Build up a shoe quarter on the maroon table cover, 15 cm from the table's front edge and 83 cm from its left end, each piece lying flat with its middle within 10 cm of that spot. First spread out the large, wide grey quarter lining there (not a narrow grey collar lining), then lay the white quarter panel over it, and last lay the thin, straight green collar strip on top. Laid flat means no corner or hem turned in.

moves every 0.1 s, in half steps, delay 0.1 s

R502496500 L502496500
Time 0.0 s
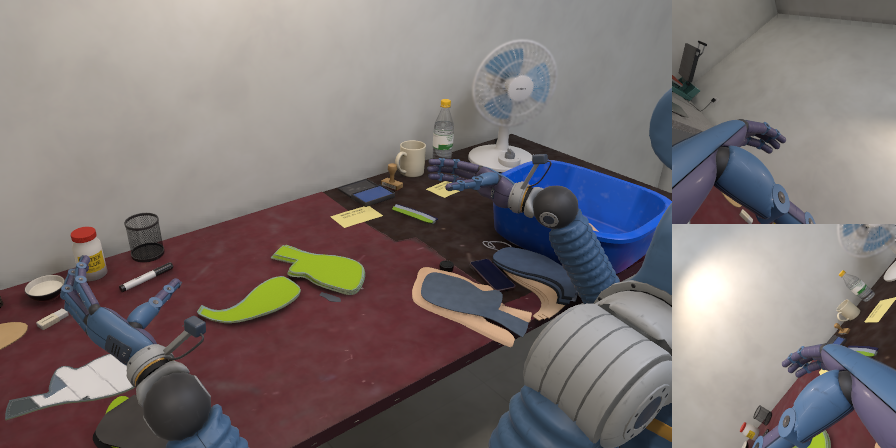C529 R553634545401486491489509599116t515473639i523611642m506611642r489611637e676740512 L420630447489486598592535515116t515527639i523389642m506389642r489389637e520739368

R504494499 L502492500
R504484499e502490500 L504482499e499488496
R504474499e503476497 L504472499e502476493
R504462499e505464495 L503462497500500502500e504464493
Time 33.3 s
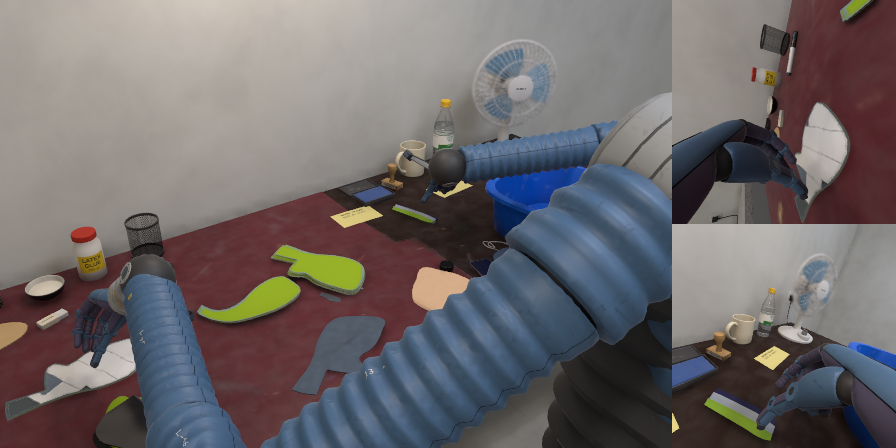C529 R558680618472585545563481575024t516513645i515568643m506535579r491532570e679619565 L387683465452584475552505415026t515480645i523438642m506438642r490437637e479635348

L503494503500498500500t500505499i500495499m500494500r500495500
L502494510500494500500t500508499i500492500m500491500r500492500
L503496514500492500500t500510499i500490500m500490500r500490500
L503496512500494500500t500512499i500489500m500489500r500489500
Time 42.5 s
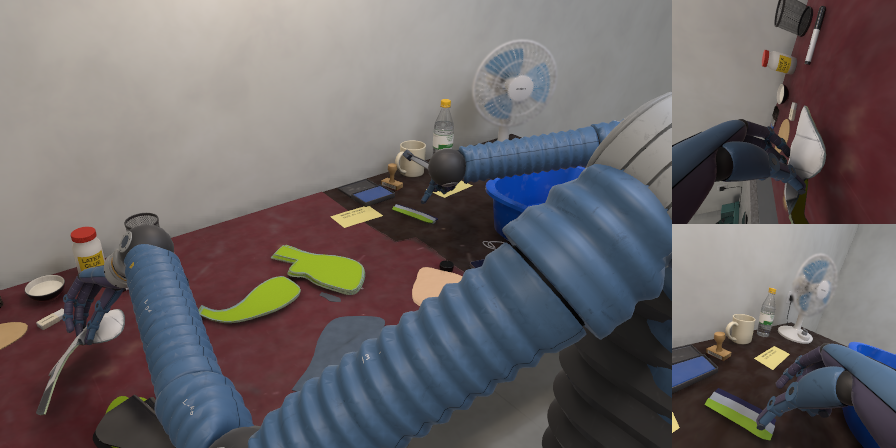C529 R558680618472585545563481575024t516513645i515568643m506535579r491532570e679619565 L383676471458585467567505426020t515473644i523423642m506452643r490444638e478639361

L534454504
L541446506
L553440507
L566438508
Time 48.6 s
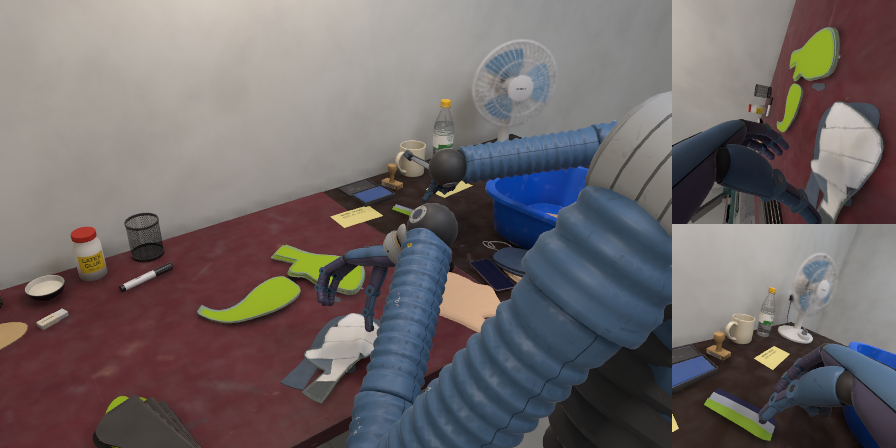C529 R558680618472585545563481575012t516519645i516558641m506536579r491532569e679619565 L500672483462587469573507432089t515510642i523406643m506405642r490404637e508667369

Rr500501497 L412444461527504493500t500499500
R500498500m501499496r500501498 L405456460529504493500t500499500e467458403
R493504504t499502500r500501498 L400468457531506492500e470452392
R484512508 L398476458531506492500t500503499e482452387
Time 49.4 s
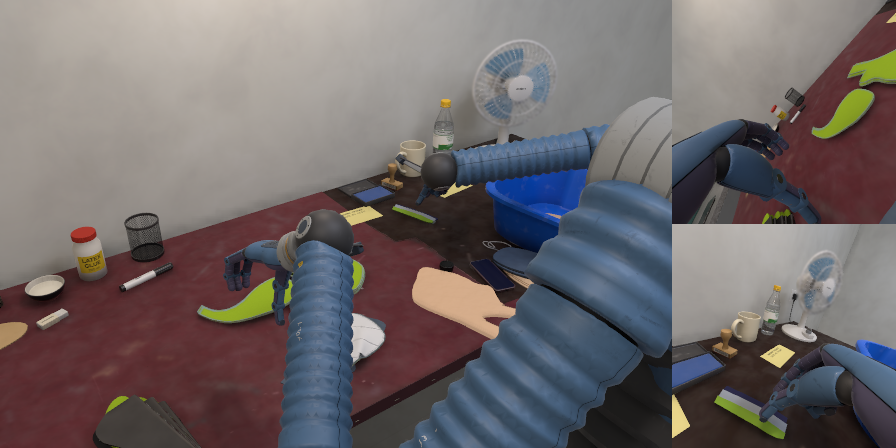C529 R553684620472585545563481575010t516521645i516556641m506536575r491533564e673620563 L462659470473596509569526433089t515509642i523405643m506405642r490404637e500651331

R479536516 L401488459530504495500t500499500
R484534510 L403486461528504495500t500502499
R492530508 L411488465523504494500t500499500
R495526503 L424490470517502496500t500502499
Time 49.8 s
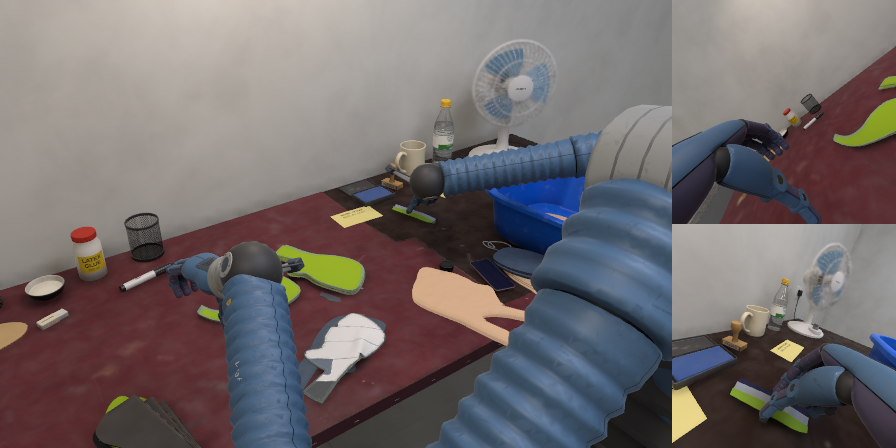C529 R548692624473585545563481575010t516521645i516556641m506536575r491533564e666624561 L441657462479593531569537438089t515510642i523405643m506405642r490404637e502642315

R499520502 L440490476514502498500t500498501
R502512501 L458492482508502500500t500502500
R502504500 L479494491504500499500
Re490496501 Lt500504497
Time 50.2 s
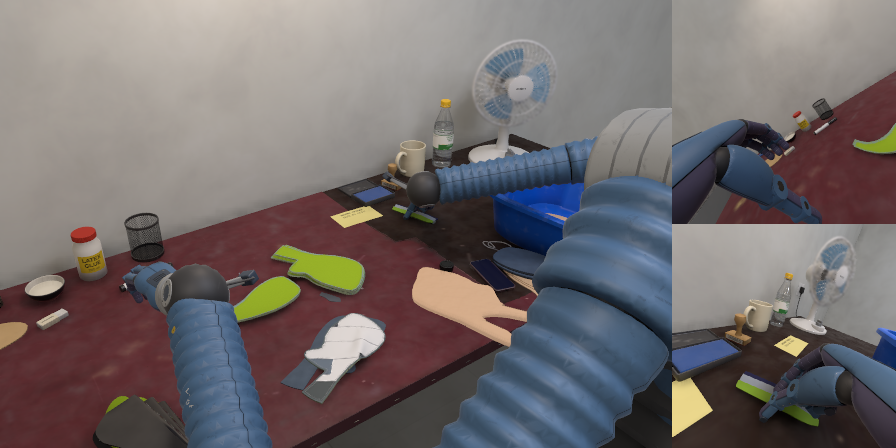C529 R547697624472585545563481575009t517521645i516556641m506536575r491533564e664626559 L427655457482589541569541440088t515508644i523405643m506405642r490404637e501637309

Rt498501500
Rt497501499i499504501m500500503r500499506 L502496500t500501499
L502496500
Rr500499505
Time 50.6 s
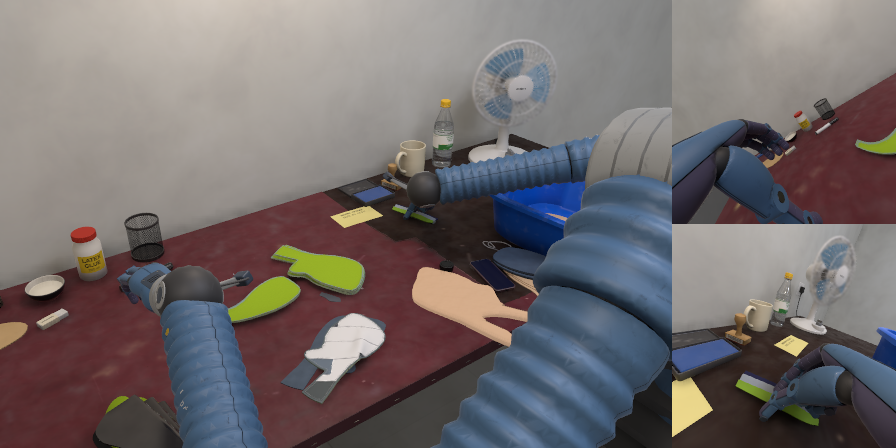C529 R547697624472585545563481575009t517522645i515557641m506536575r491532565e664625560 L426655457482589541569541441091t515512641i523405643m506405642r490404637e501636310

Rt496501500m500500502
L504494501
hold
L504496501
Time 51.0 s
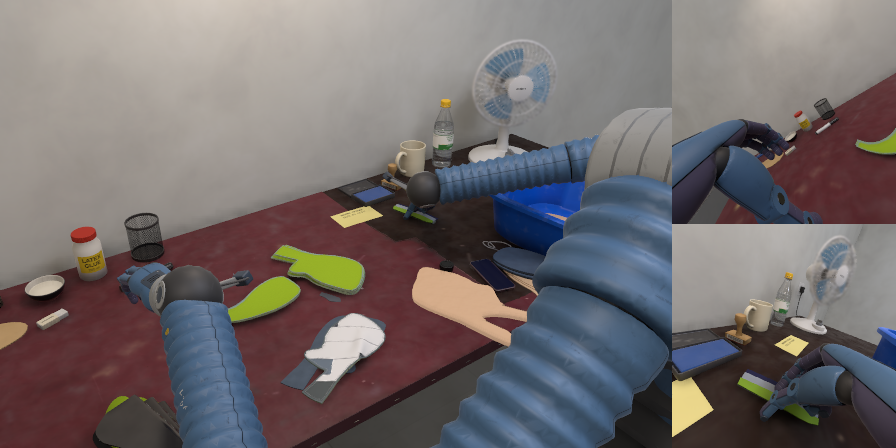C529 R547697624472585545563481575011t516522645i515560642m506537577r491531570e663625560 L426655457482589541569541441092t515512641i523405643m506405642r490404637e501636310

Rt495501499 L504496501
hold
hold
R507500502500506500500t498503500i500497501m500498504
R509500504498510500500t499505500i500496501
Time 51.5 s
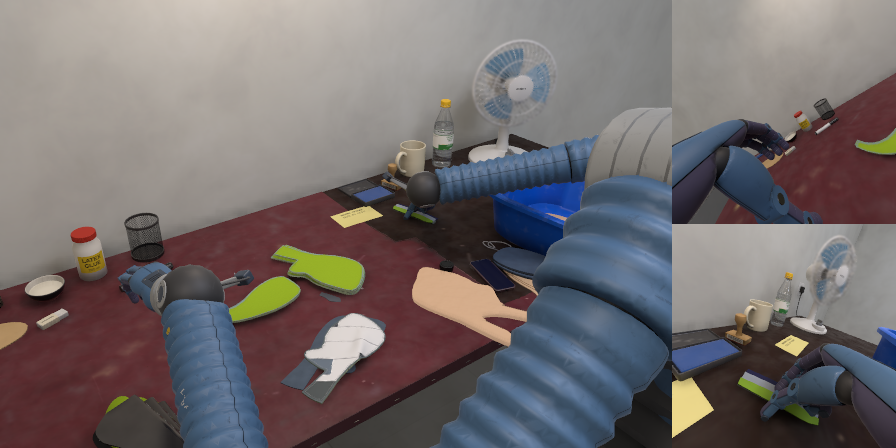C529 R546697624472585545563481575011t516523644i515560642m506537577r491531570e663625560 L427655458482589541569541441092t515512641i523405643m506405642r490404637e501637310

R507502504i500495500
R505502505i500493500
R505502503501502498500t499505500i500493500
Ri500493500
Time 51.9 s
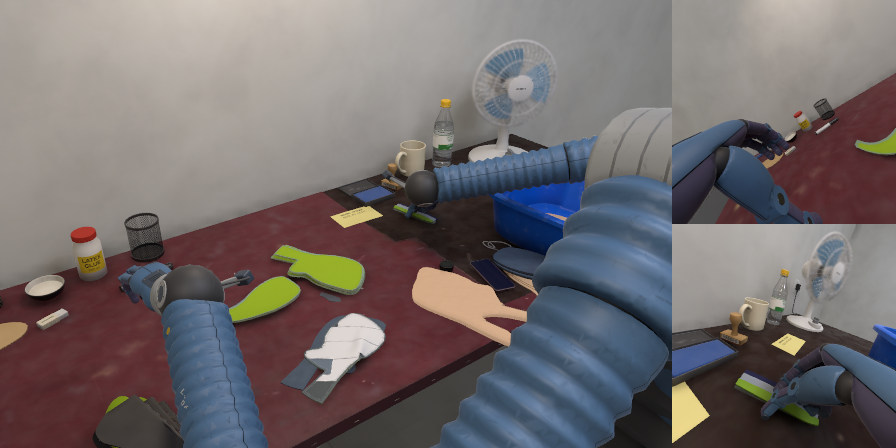C529 R547697625473585545567482572006t516524644i515556643m506535579r491531570e663625559 L427655458482589541569541441092t515512641i523405643m506405642r490404637e501637310

R504502499501500498500i500493499
R504502499t498505500i500492499
R502502500501500498500i500493499
R502502500503500497500i500493499
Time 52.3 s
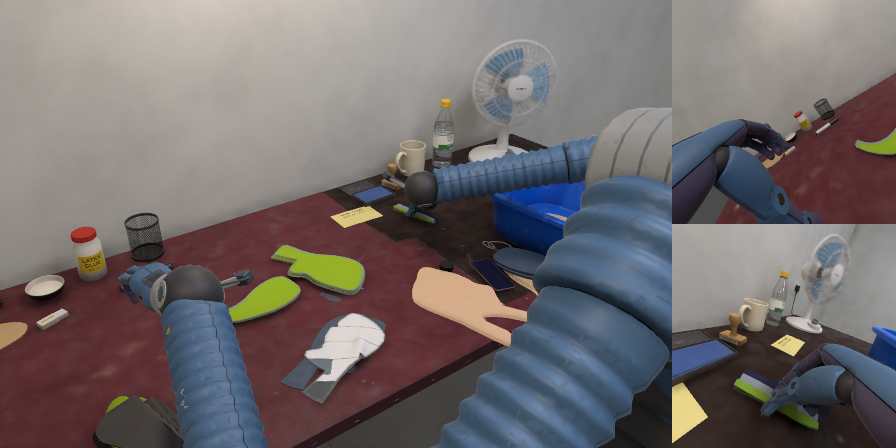C529 R548697625475585546567481572002t517525644i515548643m506535579r491531570e662625559 L427655458482589541569541441092t515512641i523405643m506405642r490404637e501637310

Ri501494499
R501504498i500497499
hold
Rt498503500i501493497m501499500
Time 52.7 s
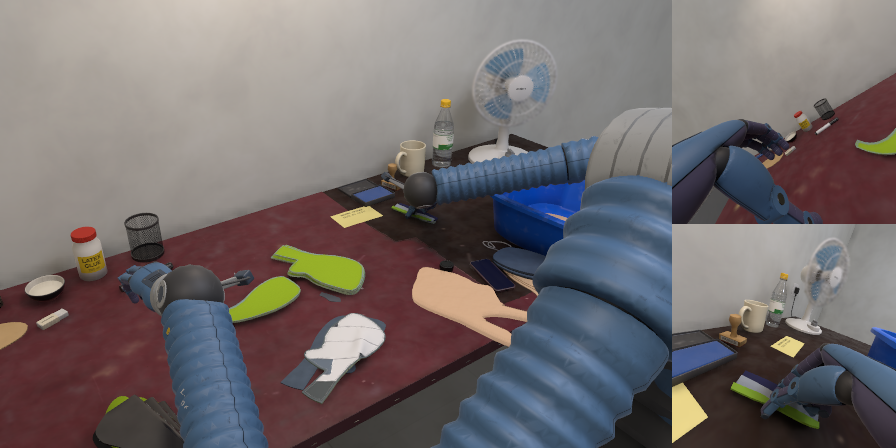C529 R548697625476585547566479572001t517525644i515546644m506535579r491531570e661625559 L427655458482589541569541441092t515512641i523405643m506405642r490404637e501637310

Rt499504500i502491497m501499497r500501497
Rm500500496r500500496
Rt498504500m500500496r500500496
Rm500500496r500501497
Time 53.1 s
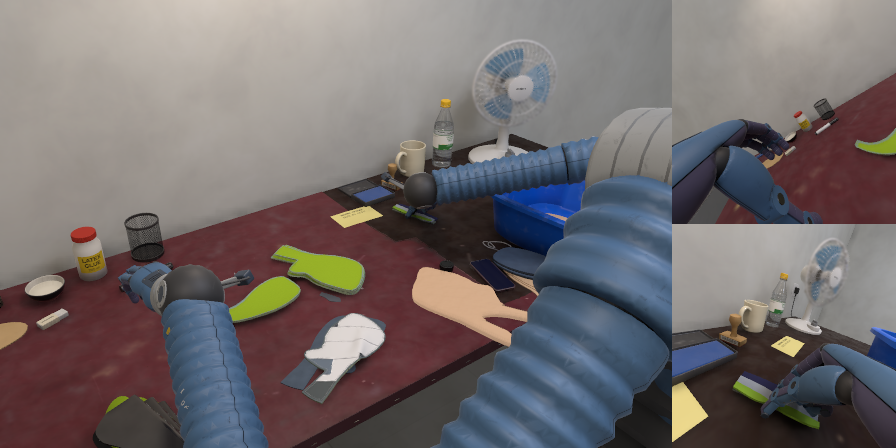C529 R548697625476585547566479572000t517526644i516543643m506535577r491532567e661625559 L427655458482589541569541441092t515512641i523405643m506405642r490404637e501637310

hold
R502502500m500499497r500501498
R502500500
R502498500t498505500
R502496500
R502492500
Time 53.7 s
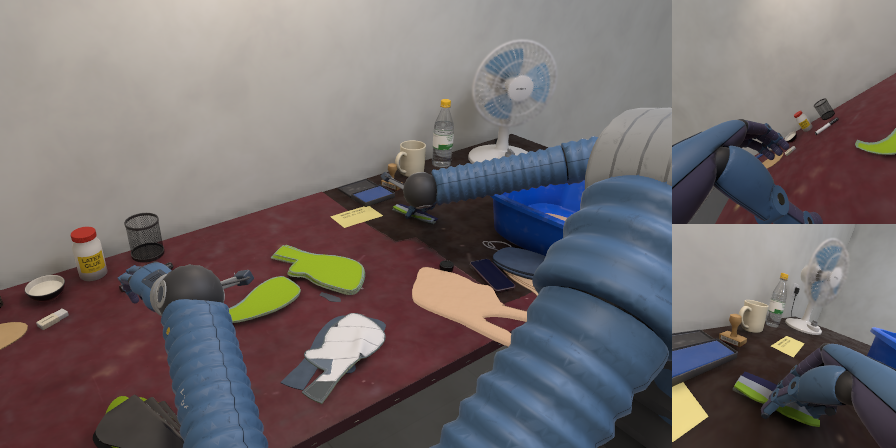C529 R547697625476585547566479572000t517526644i516542643m506535575r491533564e661625559 L427655458482589541569541441092t515512641i523405643m506405642r490404637e501637310

R504490499i500495498
R504488499
R502484500m501500498
R502478500
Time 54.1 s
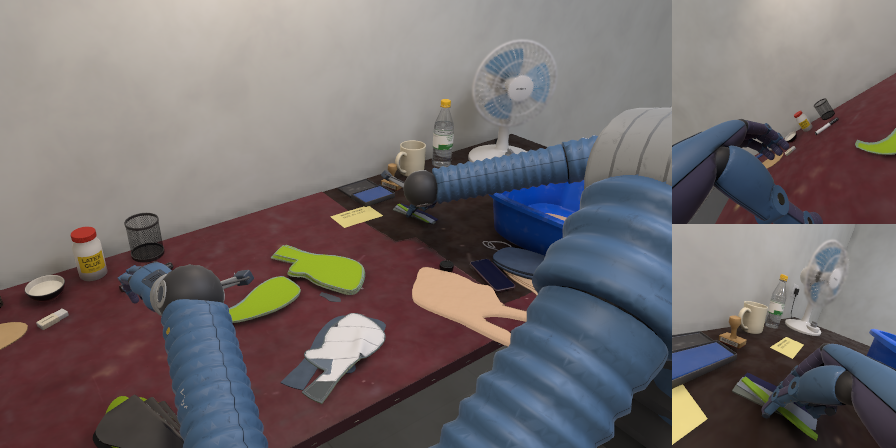C529 R548696625476585547566479572000t516526644i516540642m506535575r491533564e662625559 L427655458482589541569541441092t515512641i523405643m506405642r490404637e501637310

R502474500
R502472500t499504500
R502474500e496488507
R502480500i500500499
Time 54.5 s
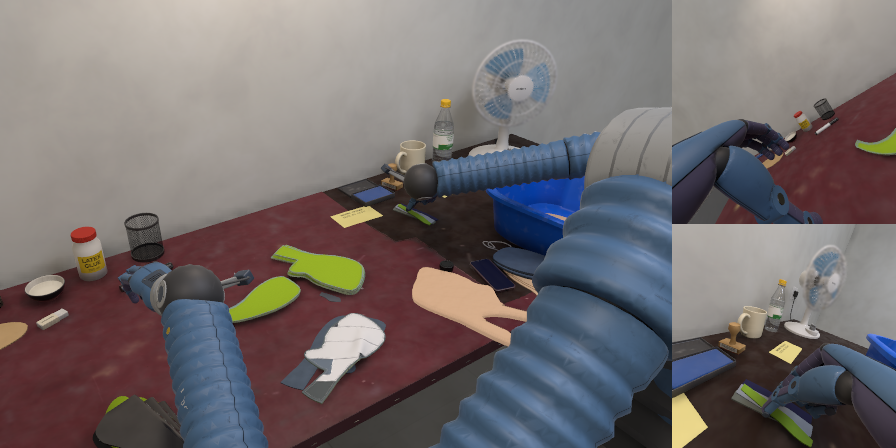C529 R548691625476585547566479572000t516527644i516540642m506535575r491533564e663624560 L427655458482589541569541441092t515512641i523405643m506405642r490404637e501637310

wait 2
Ri500499499
hold
R504498499502502500500i500499499
R507500494502504500500t499500500i500504500m500499500r500500501
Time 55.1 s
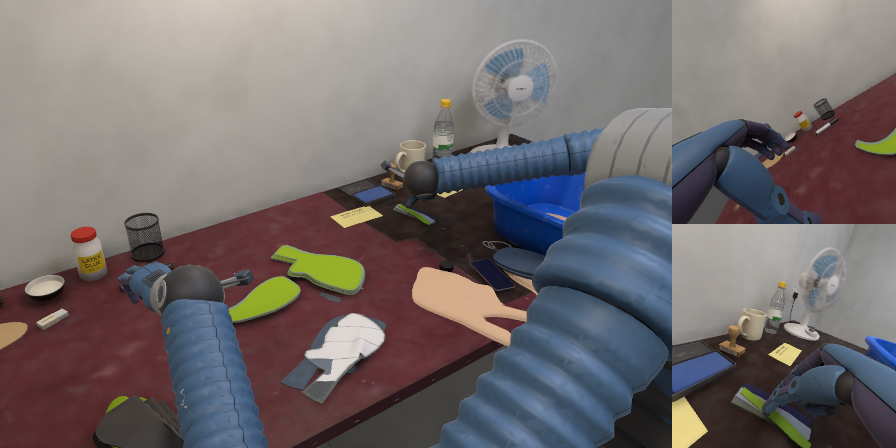C529 R547689625476585547566479572000t517528645i515542642m507536575r491533564e663622561 L427655458482589541569541441092t515512641i523405643m506405642r490404637e501637310

R509502487500508500500t499496499i500513500m500500503r500499504
R511500485500510500500t498493499i499518500m500499506r500499506
R511500485501512498500i499516501r500499506
R511502485501512498500t498495499m500500503
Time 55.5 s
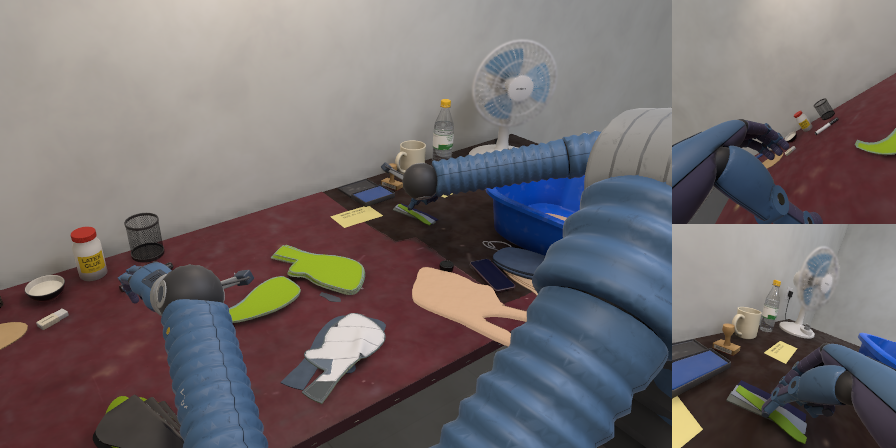C529 R549690623479584549570478568003t517527644i515553641m506536578r491532567e662624560 L427655458482589541569541441092t515512641i523405643m506405642r490404637e501637310

R509502485502512500500t499496499m500500502
R511502487502510500500m500500502
R511502487500510498500
R513504486500512498500
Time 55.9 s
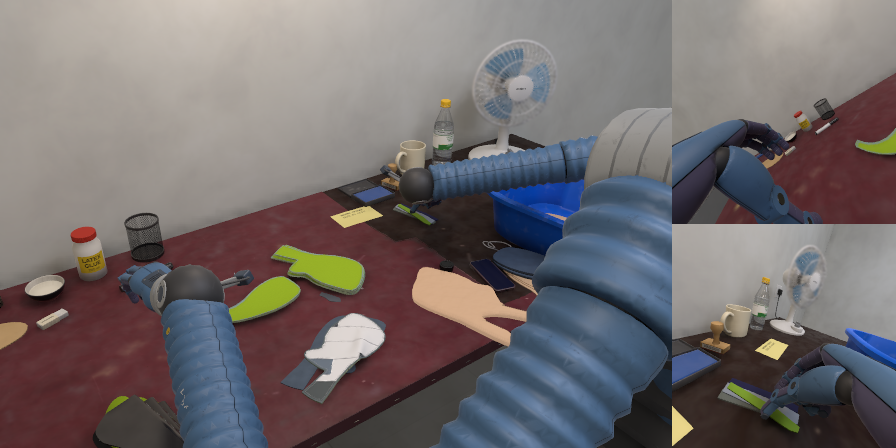C529 R551691621484584552575477562009t517524644i515562642m506535580r491532571e661626559 L427655458482589541569541441092t515512641i523405643m506405642r490404637e501637310

R511502487502510500500m500500502
R506500492502506500500
hold
R502496500
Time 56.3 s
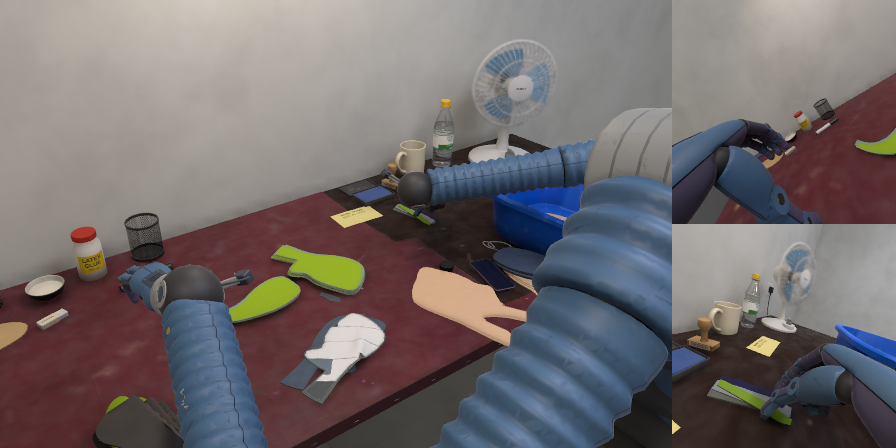C529 R553692618488584553579475557009t517524644i515562642m506535580r491532571e659628558 L427655458482589541569541441092t515512641i523405643m506405642r490404637e501637310

Rt499497498
hold
R501500496t499502498i500496500m499500502
R499502490503500495500i500494500e485498498
R501506489504500493500i500497499e481498497
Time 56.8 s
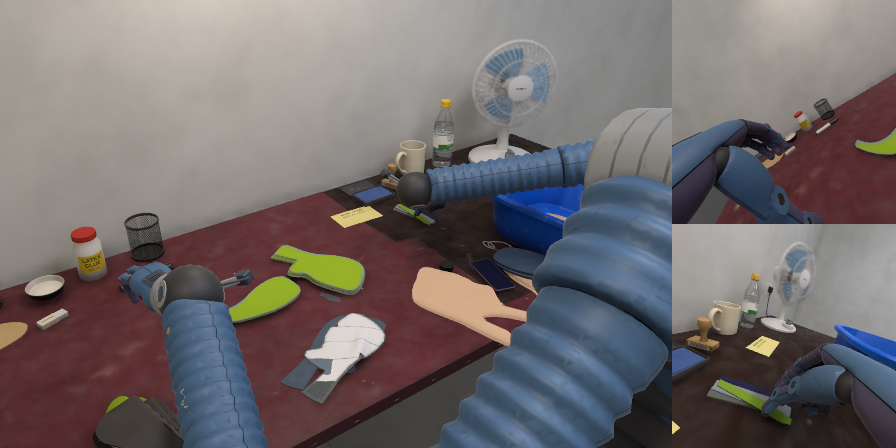C529 R553693618488584553579475557003t517529644i515561643m506535581r491532571e659627557 L427655458482589541569541441092t515512641i523405643m506405642r490404637e501637310

R503504495506500492500i500496499
R506506499505500495500t498495499
R504506501505500495500
R507506502i500498500
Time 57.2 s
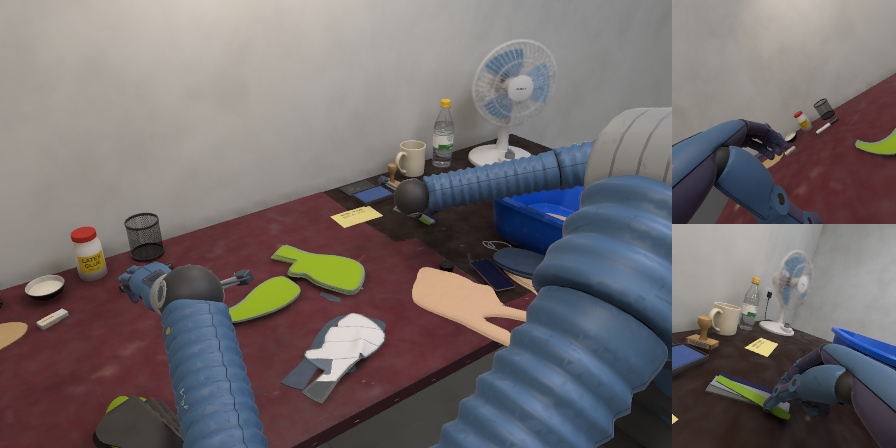C529 R553694617492582556577469556000t517532644i515558642m505535582r491532571e657627557 L427655458482589541569541441092t515512641i523405643m506405642r490404637e501637310

R507504502
R507504502
R507502502i500499500m499500501
R507502502t498496500
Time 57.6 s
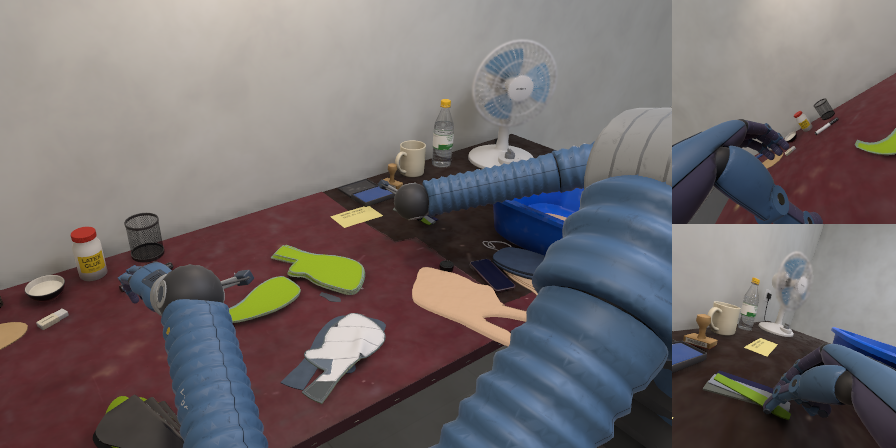C529 R554696618494582557577467555000t517531644i515557642m505535582r491532571e657628556 L427655458482589541569541441092t515512641i523405643m506405642r490404637e501637310

R504502501m500499500
R504502501m501500500
R504500501m501500499
R504500501t498498500
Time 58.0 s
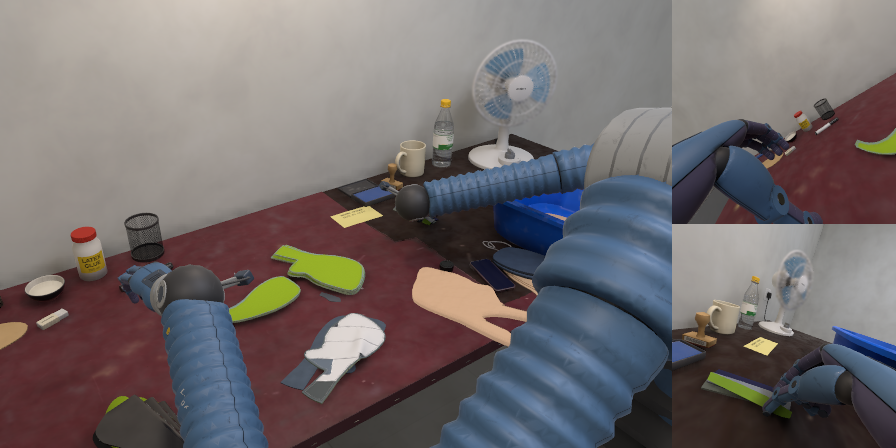C529 R554697618494582557577467555002t516528644i516557642m505534582r491532571e657628556 L427655458482589541569541441092t515512641i523405643m506405642r490404637e501637310

R504500501t498497500m501500499
R505500503t497497500
R507502502
hold
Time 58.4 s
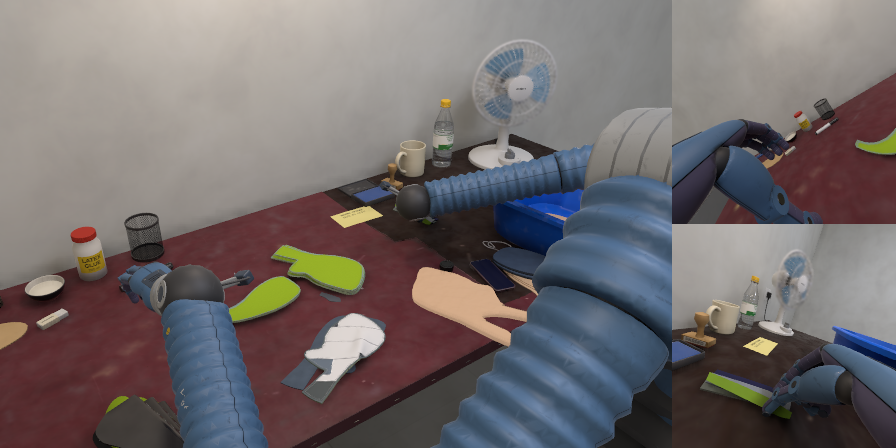C529 R555697618493582557577467555003t516527644i515556642m506534581r491532571e657628556 L427655458482589541569541441092t515512641i523405643m506405642r490404637e501637310

hold
Rt496499500
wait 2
R505502503t495499500
R507500502498500500500
R507502504499500502500
R509502504499500502500
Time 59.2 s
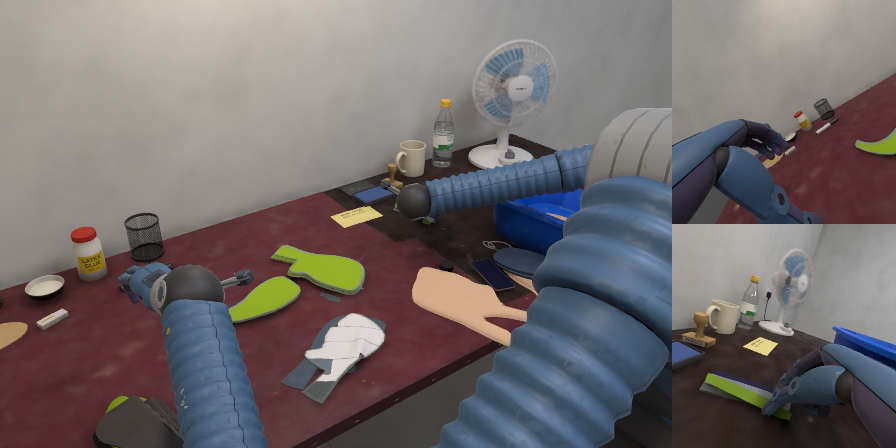C529 R555696619493582557577468555003t516526644i515556642m507534581r491532571e658628557 L427655458482589541569541441092t515512641i523405643m506405642r490404637e501637310

R509502504499500502500
hold
R504502501498500500500
Rt495500499
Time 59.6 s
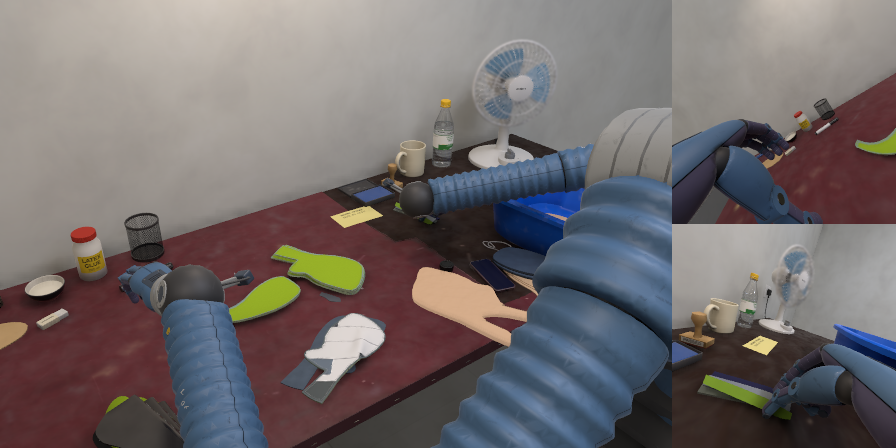C529 R556696619491582556577470556004t515526644i515556642m506534581r491532571e659629557 L427655458482589541569541441092t515512641i523405643m506405642r490404637e501637310

hold
Rt495500499
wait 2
R504502501496500507500
R507502502491500513500
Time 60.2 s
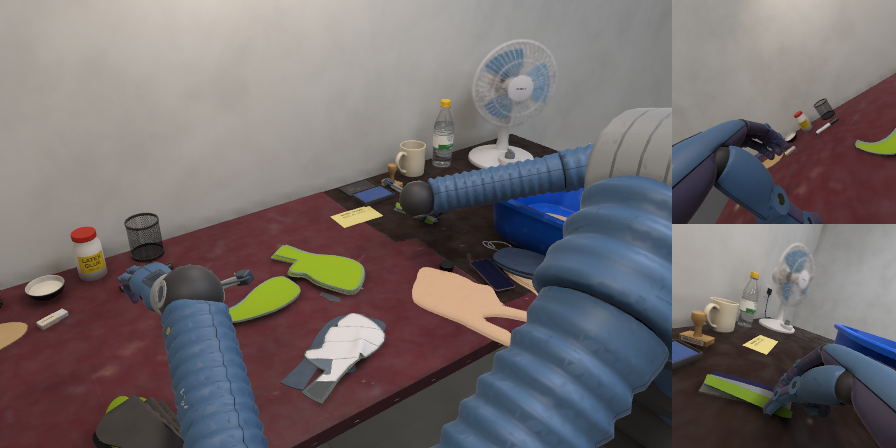C529 R556697619491583555578471556002t515528644i515556642m506534581r491532571e660629557 L427655458482589541569541441092t515512641i523405643m506405642r490404637e501637310

R507502502489500515500t496498500e515502502
R507500502491500513500t496497500
hold
R502502500499500502500
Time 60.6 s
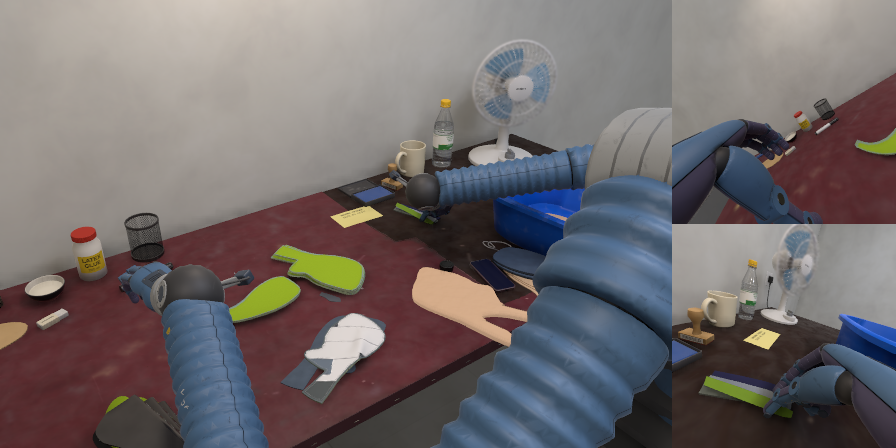C529 R556697619483585550580483558003t514527644i515556642m506534581r491532571e664629558 L427655458482589541569541441092t515512641i523405643m506405642r490404637e501637310

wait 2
Rt497499500
hold
Ri499499500
Rt499501500i499498500
Rt501504500i500495500
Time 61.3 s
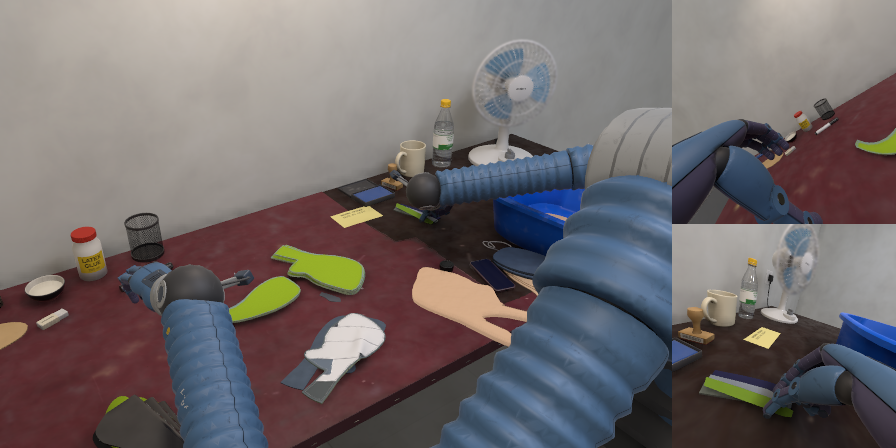C529 R556697619482585549580483558003t514527644i515556642m506534581r491532571e664629557 L427655458482589541569541441092t515512641i523405643m506405642r490404637e501637310

R502500500498500500500i500494500
R502500500500500500500t500505499i500494499
Ri500493499
R501498498501500498500t499505499i500494499
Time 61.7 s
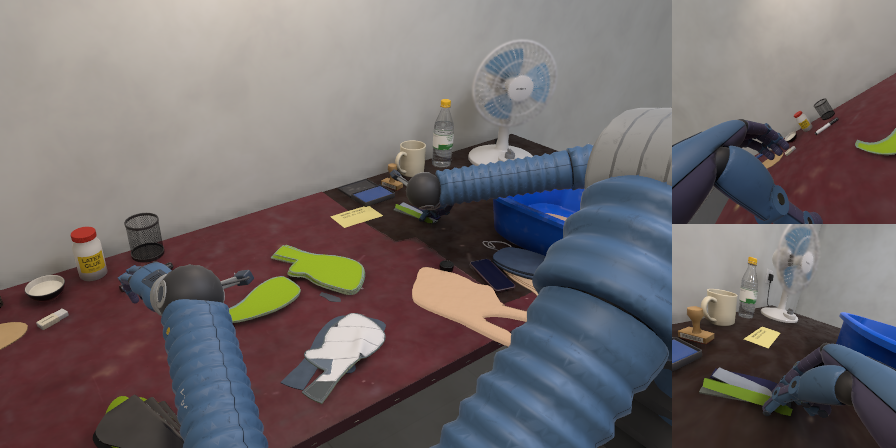C529 R556697619482585549580483558000t516530644i515551642m507534581r491532571e664629557 L427655458482589541569541441092t515512641i523405643m506405642r490404637e501637310

R501498498503500495500t498505500i500494500
R500498498504500493500t498505499i500493499
R500498498504500493500t499502500i501497499
R500498498505500495500t499507500i502493497m500500497r500500497
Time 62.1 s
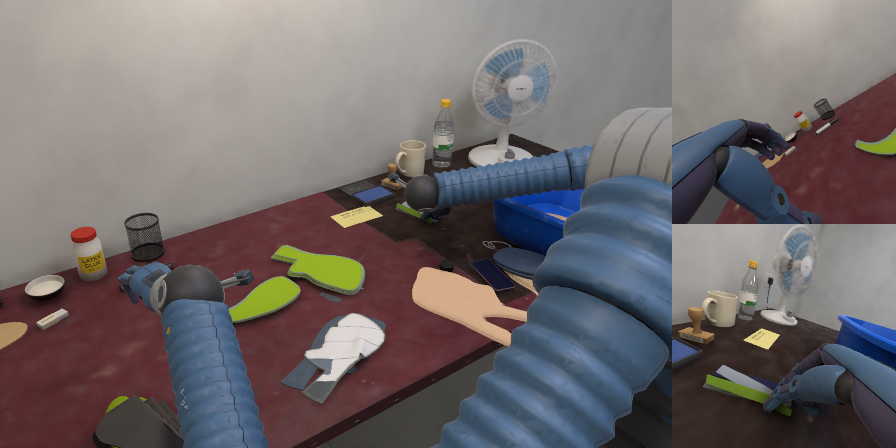C529 R556697619485585551579480557000t516531644i514549644m507535581r491532571e663629557 L427655458482589541569541441092t515512641i523405643m506405642r490404637e501637310

R502498500503500497500m500500496r500500496
R502498500501500498500
R502496500501500498500m500500496r500501496
Rm500500496
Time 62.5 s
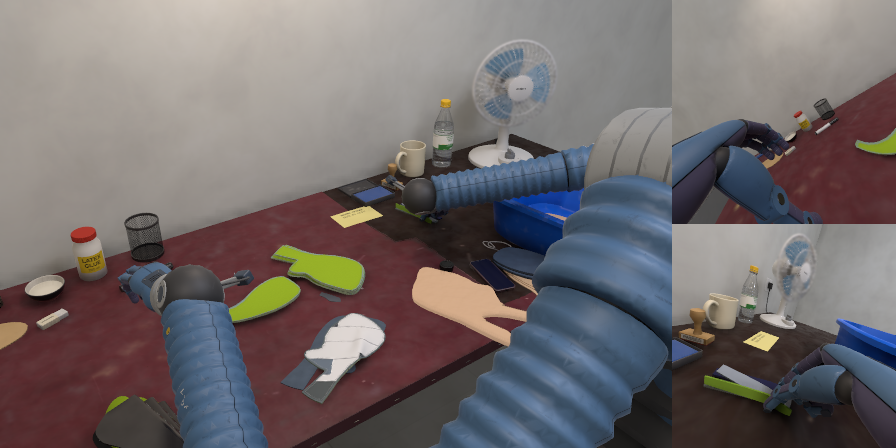C529 R556697619488584553579476557000t517532644i515549643m506535579r491532567e661629557 L427655458482589541569541441092t515512641i523405643m506405642r490404637e501637310

Rt498505499i500493497r500501497
R502498500m500500496
hold
Rt499506500m500500496
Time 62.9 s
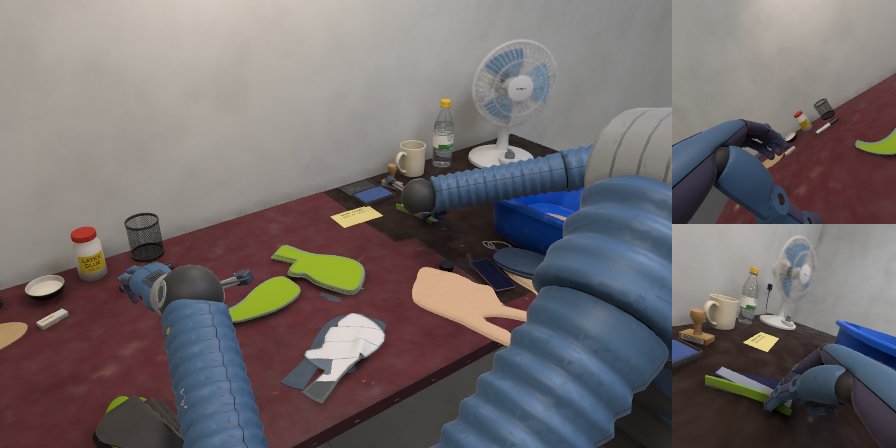C529 R556697619488584553578475557000t516532644i514548643m506536578r491533564e661629557 L427655458482589541569541441092t515512641i523405643m506405642r490404637e501637310

hold
R502494500
R502490500m500500496
R502484500r500500499
R504480499
R504472499e498488507
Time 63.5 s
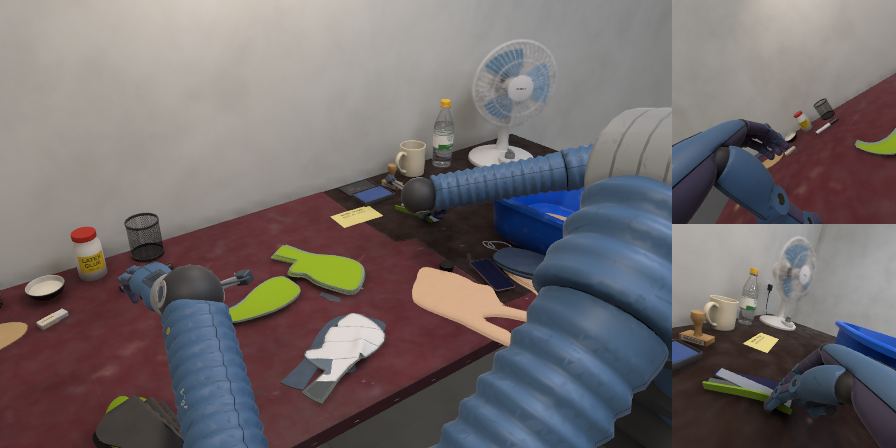C529 R556696619488584553578475557000t516532644i514548643m506536576r491533563e661628557 L427655458482589541569541441092t515512641i523405643m506405642r490404637e501637310

R502464501e499484511
R500454502e499482511
R502454500r500501500e501486510
R502456500e500486508
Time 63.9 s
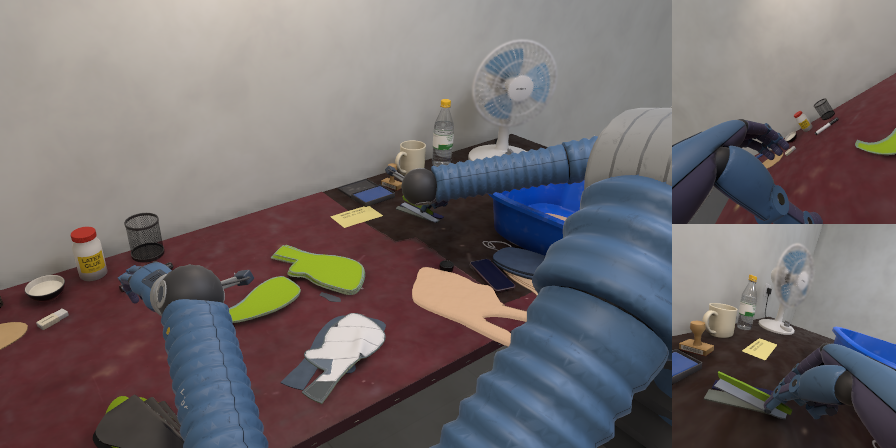C529 R556689619488584553578475557000t516532644i514548643m506536576r491533563e662625559 L427655458482589541569541441092t515512641i523405643m506405642r490404637e501637310

R502466500e497490505
R502480500
R502492500
hold
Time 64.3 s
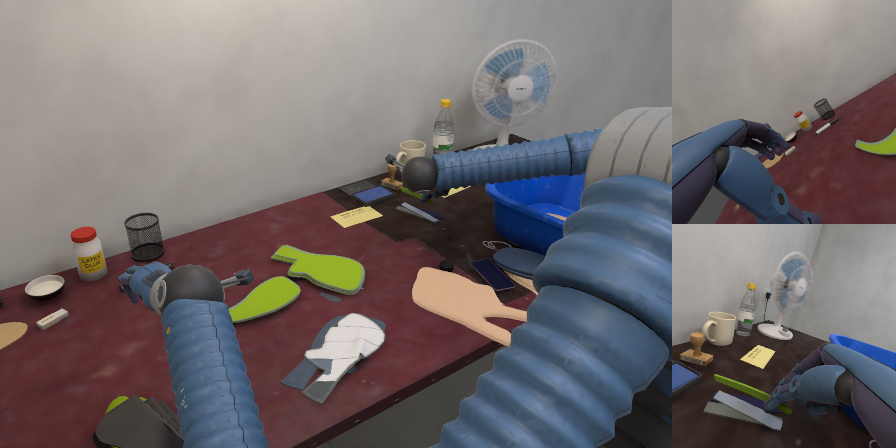C529 R556683619488584553578475557000t516532644i514548643m506536576r491534563e663623561 L427655458482589541569541441092t515512641i523405643m506405642r490404637e501636310

hold
R499482488
R494470475
R486462462498494500500
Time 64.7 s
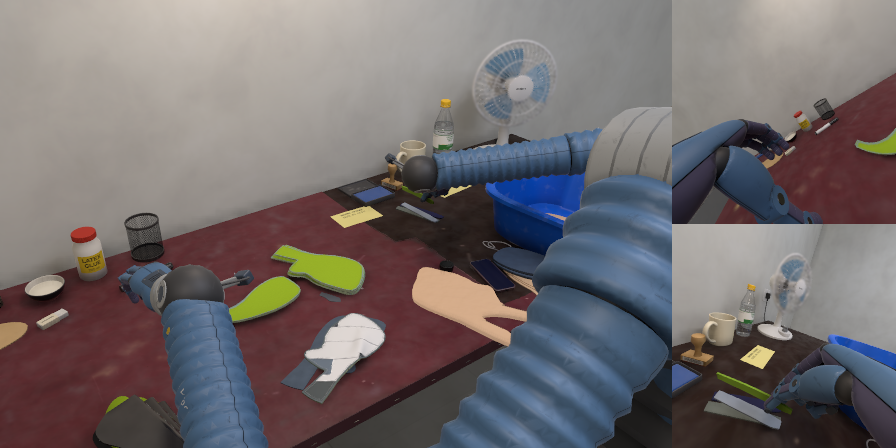C529 R555680617488584553578475557000t516532644i514548643m506536576r491534563e663623561 L427655458482589541569541441092t515512641i523405643m506405642r490404637e501637310

R482462453498484500500e504488507
R481462441496476501500e513486511
R476466432494470501500e517490508
R473474426492466502500e518494506
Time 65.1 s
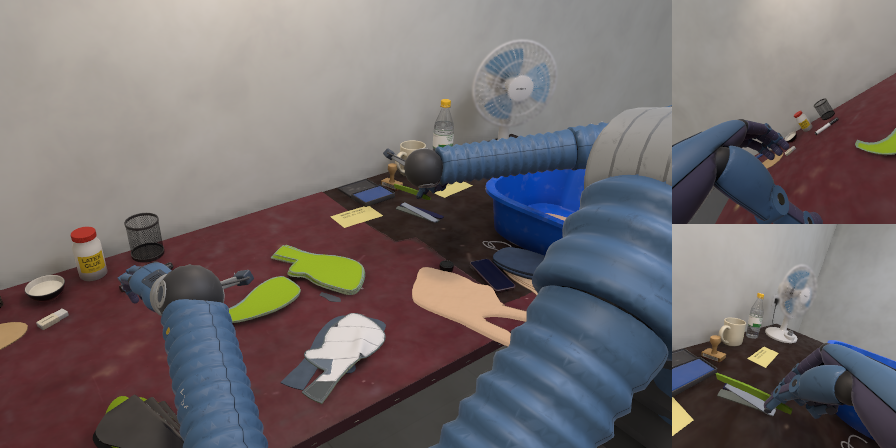C529 R551674606481585550571477567000t516532644i514548643m506536576r491534563e666620563 L427655458482589541569541441092t515512641i523405643m506405642r490404637e501637310

R473478426493464504500e518492506
R475484428493464504500m500500496e520494505
R475488432492462502500e518494506
R475490436492462502500e518494506
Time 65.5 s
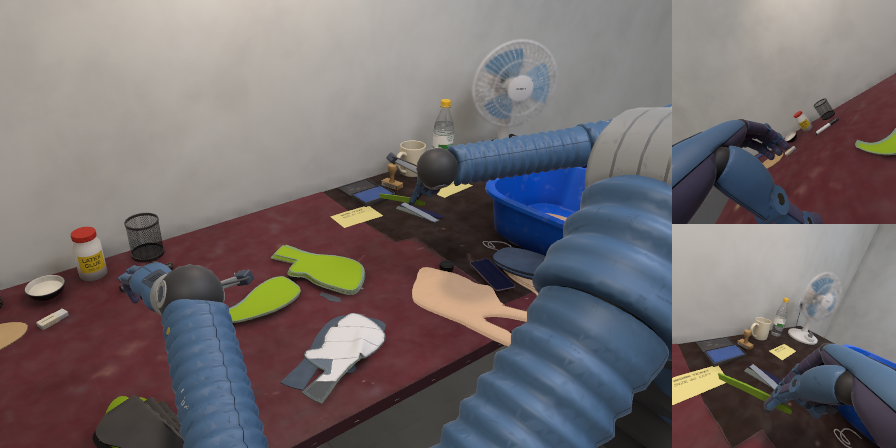C529 R544670590468587539551481584000t516532644i514548643m506536575r491534563e670619564 L427655458482589541569541441092t515512641i523405643m506405642r490404637e501637310

R478490438493462504500e518492506
R478490439493462504500
R479490441493462504500
R479494441492462502500
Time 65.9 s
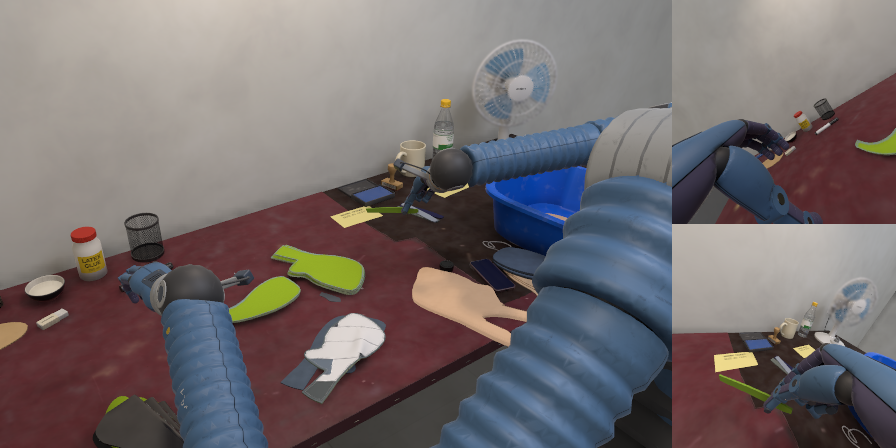C529 R538669576458588524526486596000t517532644i514548643m506536575r491534563e675617565 L427655458482589541569541441092t515512641i523405643m506405642r490404637e501637310

R477496442492462502500e510490506
R477498444493462504500e508488506
R478498446493462504500e509492504
R478500446493462504500e507494502
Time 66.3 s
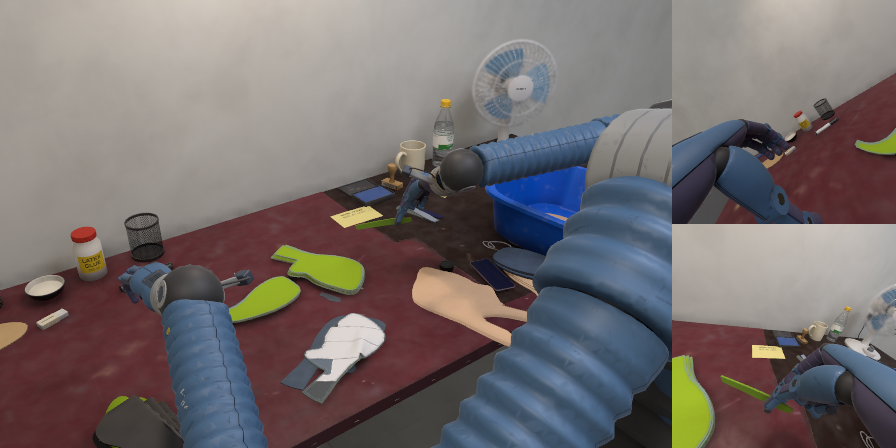C529 R532669563453588507499491600000t517532644i514548643m506536575r491534563e677615566 L427655458482589541569541441092t515512641i523405643m506405642r490404637e501637310

R478500446493462504500e503492503
R478504446492462502500e497492503
R476504446491464498500e489490505
R474504447488464495500e477484506
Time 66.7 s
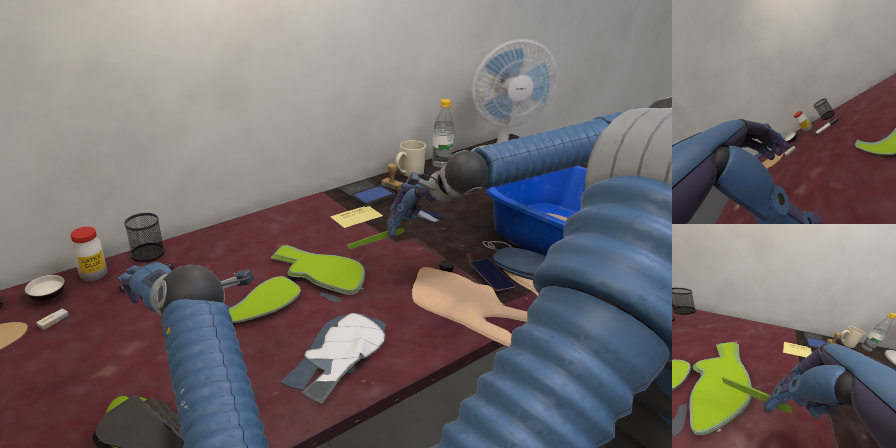C529 R527670551452587490472496596000t517532644i514548643m506536575r491534563e679614567 L427655458482589541569541441092t515512641i523405643m506405642r490404637e501637310

R474504447485466491500e467478508
R474504445485466489500
R471504443484466487500
R471506441484466487500
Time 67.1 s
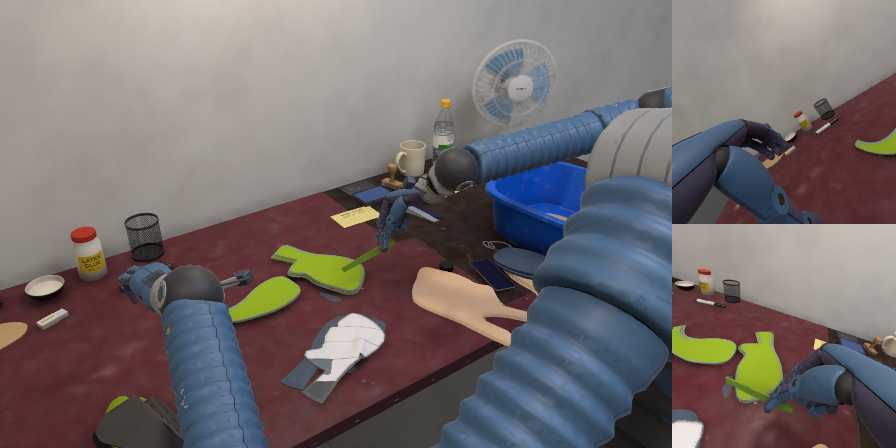C529 R521672536466588468447510584000t517532644i514548643m506536575r491534563e670608569 L427655458482589541569541441092t515512641i523405643m506405642r490404637e501637310

R470504439486466487500e441476503
R470506438486466487500e434474500
R467506436484468487500e431480495
R466510432485468489500e427488490
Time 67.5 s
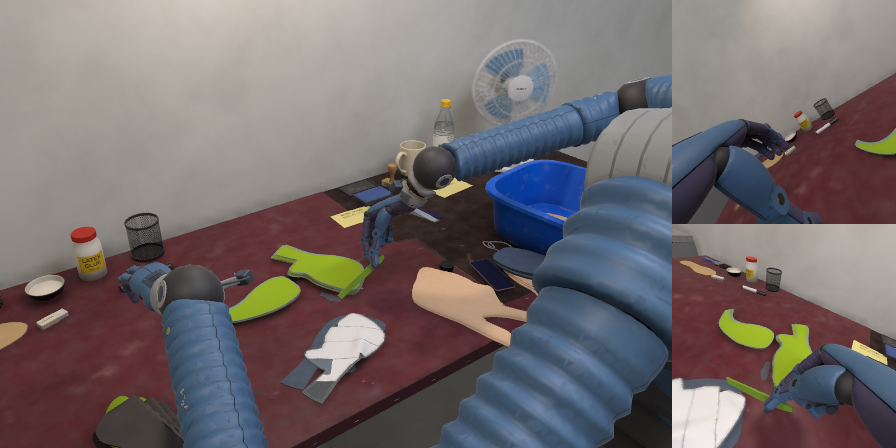C529 R515674522484587452430524567000t517532644i514548643m506536575r491534563e658604569 L427655458482589541569541441092t515512641i523405643m506405642r490404637e501637310

R465516428487468489500
R466528432487468489500
R470538438487470489500
R475550451489474490500
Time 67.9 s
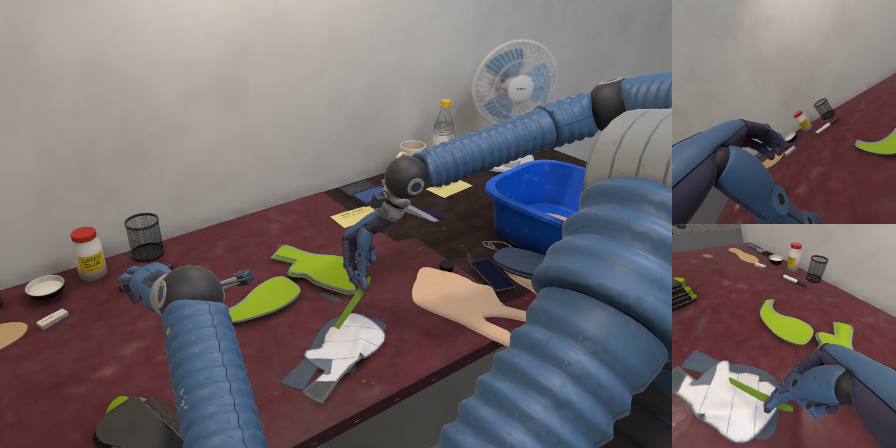C529 R508680508503582443419536546000t517532644i514548643m506536575r491534563e643605565 L427655458482589541569541441092t515512641i523405643m506405642r490404637e501637310

R482554461492480492500
R492552475495488495500e466528473
R497544488e479522481
R501532498
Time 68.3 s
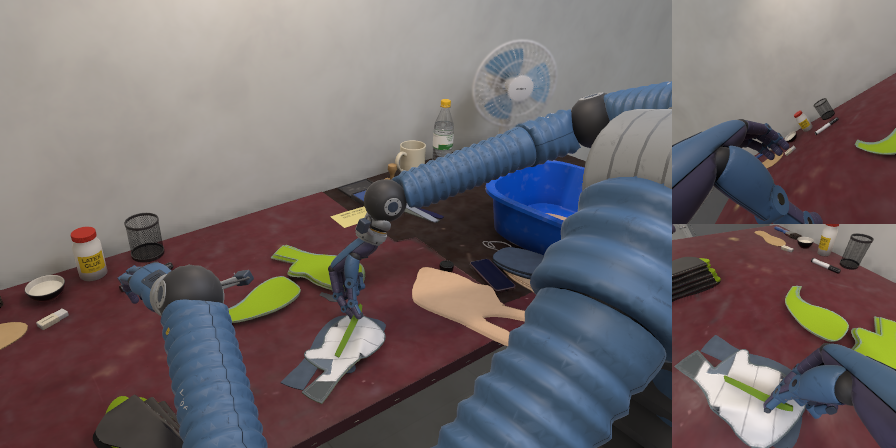C529 R506690502513579440416541536000t517532644i514548643m506536575r491534563e636610560 L427655458482589541569541441092t515512641i523405643m506405642r490404637e501637310

R503522497
R501508498
R502500500
hold
